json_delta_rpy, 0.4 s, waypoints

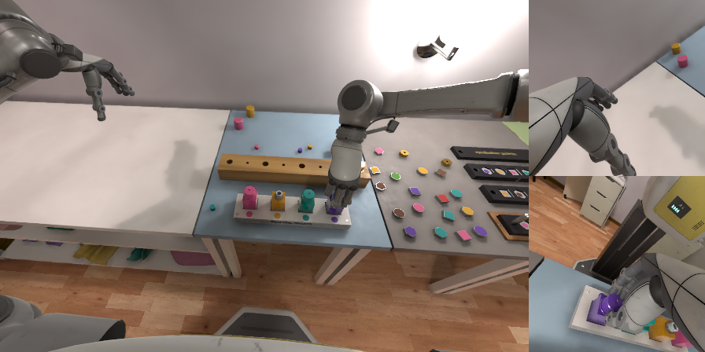R 451 -162 90, 0 0 -100, -98 21 0, 25, tips 15 29 134, 26 70 136, 6 70 135, -11 43 71. L 608 441 234, 0 0 -100, -100 0 0, 104, tips 9 10 133, 25 -112 135, 6 -113 135, -11 -113 131. Base. Camera 132 7 539, 64 5 -77, 7 -100 0

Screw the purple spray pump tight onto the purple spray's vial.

{"right": {"position": {"x": -0.1, "y": 0.0, "z": -0.5}, "rotation": {"roll": -0.1, "pitch": 0.1, "yaw": -7.8}, "grip": 0.07, "thumb": {"thumb_x": 1.3, "thumb_y": 14.3, "thumb_z": -3.6}, "index": {"index_x": -1.4, "index_y": -9.0, "index_z": -2.1}, "middle": {"middle_x": 0.0, "middle_y": -7.1, "middle_z": -1.9}, "ring": {"ring_x": 0.0, "ring_y": 0.0, "ring_z": -2.0}}, "left": {"position": {"x": -0.1, "y": -0.1, "z": 0.1}}}
